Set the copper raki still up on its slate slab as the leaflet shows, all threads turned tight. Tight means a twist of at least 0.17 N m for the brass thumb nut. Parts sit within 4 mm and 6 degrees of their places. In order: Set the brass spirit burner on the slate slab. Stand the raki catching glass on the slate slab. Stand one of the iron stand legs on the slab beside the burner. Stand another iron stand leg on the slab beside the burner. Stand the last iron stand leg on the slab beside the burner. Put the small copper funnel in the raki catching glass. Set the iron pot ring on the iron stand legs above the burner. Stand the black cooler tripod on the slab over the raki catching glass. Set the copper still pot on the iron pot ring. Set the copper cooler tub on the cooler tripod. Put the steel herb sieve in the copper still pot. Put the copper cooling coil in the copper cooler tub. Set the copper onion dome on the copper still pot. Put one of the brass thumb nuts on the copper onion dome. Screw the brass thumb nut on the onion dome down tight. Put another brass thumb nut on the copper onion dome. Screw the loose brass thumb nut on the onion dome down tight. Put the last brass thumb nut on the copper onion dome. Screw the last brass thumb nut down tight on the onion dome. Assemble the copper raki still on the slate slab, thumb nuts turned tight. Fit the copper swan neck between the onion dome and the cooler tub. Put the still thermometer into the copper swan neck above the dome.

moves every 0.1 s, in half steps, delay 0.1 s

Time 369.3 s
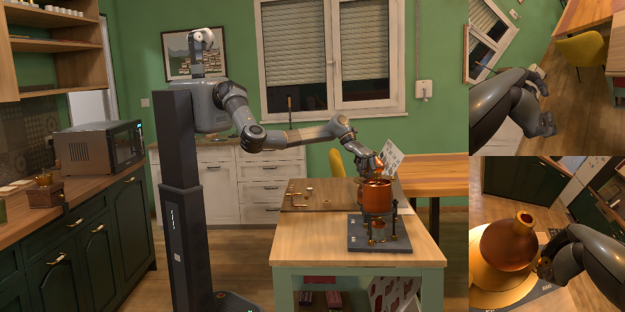C510 R615605662503600502557500418017t517528623i525562624m506561625r486543556e509561664 L489568906500600499418499442017t517477608i526431609m506456575r487460567e411575856

R500510500
R499510498
R498510501
R498510501
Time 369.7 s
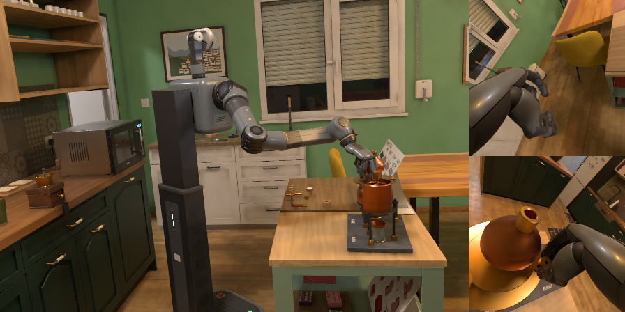C510 R615607662503600501557499418017t517528623i525562624m506561625r486543556e510561664 L489568906500600499418499442017t517477608i526431609m506456575r487460567e411575856

R500510500
R500508500
hold
hold
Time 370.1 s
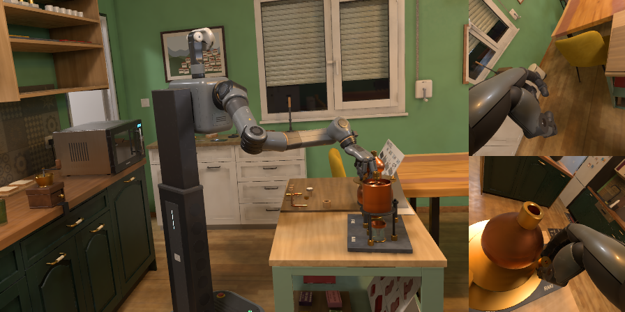C510 R615609662503600501557499418017t517528623i525562624m506561625r486543556e510562665 L489568906500600499418499442017t517477608i526431609m506456575r487460567e411575856

hold
R498500501504506499500t500506499i500498500m500497499
R498498501507514495500t500501500i500501500m500499500
R496498501507526491500i500499500m500499500
R496498499508538486500t500501500
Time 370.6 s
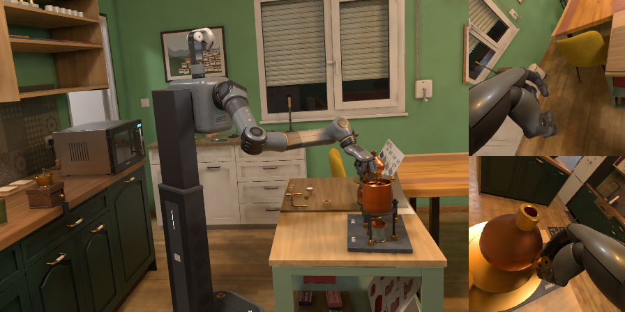C510 R615608662505600503553500415018t517527623i525563624m506562625r486543556e510563665 L489568906500600499418499442017t517477608i526431609m506456575r487460567e411575856

R494500502510548479500e500528523
R494500502508552476500
R495500504506556475500
R496500506503558473500t501503499i500497499m500497499
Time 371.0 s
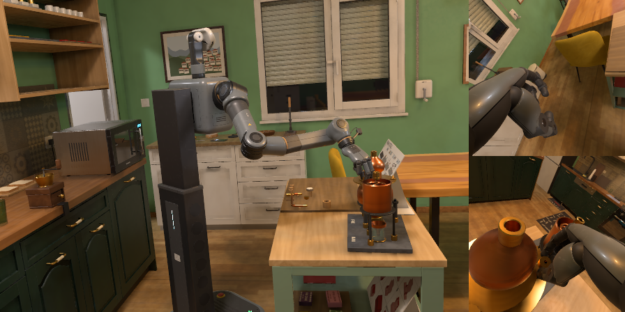C510 R615608662521598505522501403020t516527624i525564625m506562625r486543556e509569670 L489568906500600499418499442017t517477608i526431609m506456575r487460567e411575856

R496502506499556475500e514530538
R498502505498550477500
R498502505497530486500i500497499m500496499
R499500503498512494500t501503500i500496499
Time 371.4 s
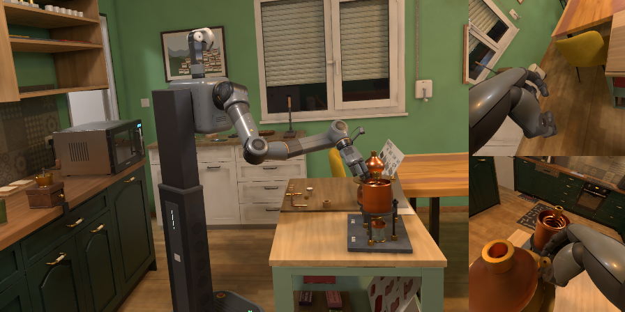C510 R615608663538592493482500402019t517527623i525563624m506562625r486543556e512575678 L489568906500600499418499442017t517477608i526431609m506456575r487460567e411575856

R501500502m500496498
Rt501504499m500496498
Rt501501499i500499498m500499498
R501500502501496502500t501499499i500502499m500502499
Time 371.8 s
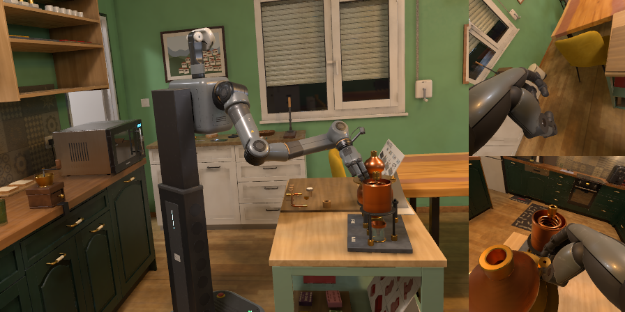C510 R615608663540591490477500403019t517527624i525563624m506561625r486543556e513576680 L489568906500600499418499442017t517477608i526431609m506456575r487460567e411575856

R501500502501492502500t501498499i500502499m500502499
R500500500500476500500i500502500m500502500
R499500498499458498500t500498501m500501500
R501498496500430500500t499500501m500501500e433466444
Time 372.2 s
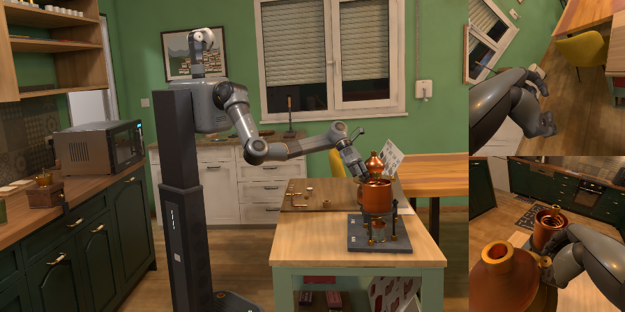C510 R615609663540591494485500401023t518526622i525566623m506564624r486543556e510576678 L489568906500600499418499442017t517477608i526431609m506456575r487460567e411575856

R502496493500408500500
R502498493502398499500e427428429
R503498490502398499500
R506496493501408497500m500500501
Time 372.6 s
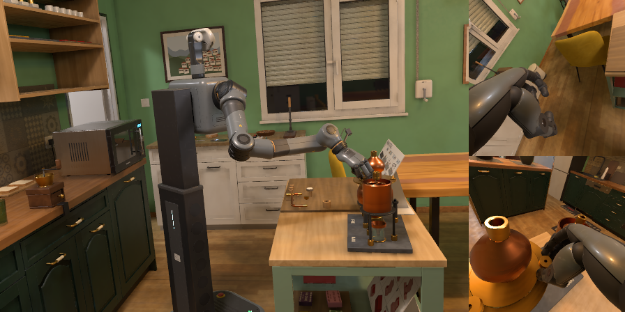C510 R615609662536591519544501410024t517525623i525567624m506565624r486543556e496565665 L489568906500600499418499442017t517477608i526431609m506456575r487460567e411575856

R510494498501420497500e509396443
R510494498500428500500e530400455
R507498495500434500500m500499500e534434477
R504502494500440500500e535476496
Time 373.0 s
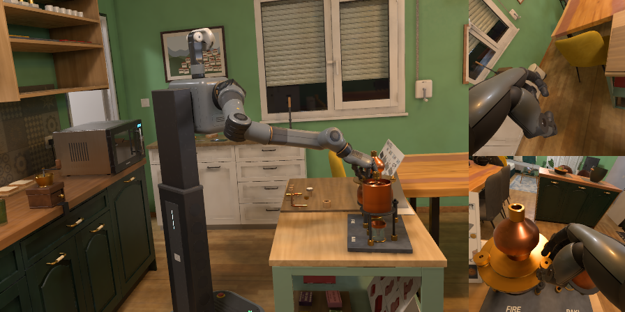C510 R615608662518591537588501453024t517525623i525566623m506566625r486543556e496545654 L489568906500600499418499442017t517477608i526431609m506456575r487460567e411575856

R501504496500442500500i500500501m500502500r500499502
R499500498502454499500
Rm500503500r500499503
R499500503500494500500i500501500m500502500r500499505
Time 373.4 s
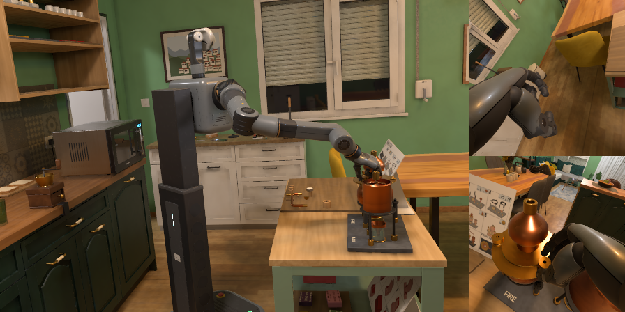C510 R615608661503591542600501491025t517525623i525566624m506566625r487542557e504543654 L489568906500600499418499442017t517477608i526431609m506456575r487460567e411575856

Ri500502500r500499505
Ri500501500m500499500r500498507
R500500500500502500500t500501500m500499500r500499505
R500500500500504500500t501512497i500495499m500494498r500500502
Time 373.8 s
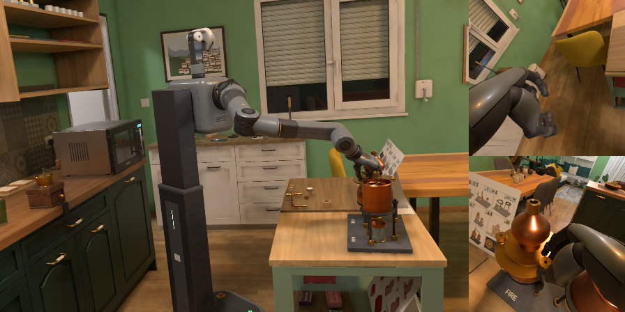C510 R615608662502591542600501494026t517525623i525568624m506568625r487541563e504543654 L489568906500600499418499442017t517477608i526431609m506456575r487460567e411575856

R498500501500516500500t500503500i500498500m500497500r500500501
R499498503500530500500t500506499i500498500m500497499e480490492
R499496503500542500500t502521494i499492498m500491497r500500498e468512499
R499496503500554500500t504535485i499484494m500485492r500500497e461538510
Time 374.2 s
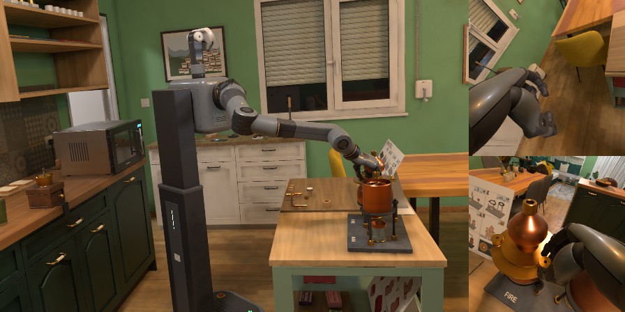C510 R615608661505591542599501485020t517528623i525565624m506565624r487540566e501542653 L489568906500600499418499442017t517477608i526431609m506456575r487460567e411575856

R499494503500560500500m500485493
R501494502500566500500t505529488i499485495m500486494r500500497
R499496503499582498500t505525490i499488496m500487495r500500497
R496498506499596498500t505521493i499491498m500490497
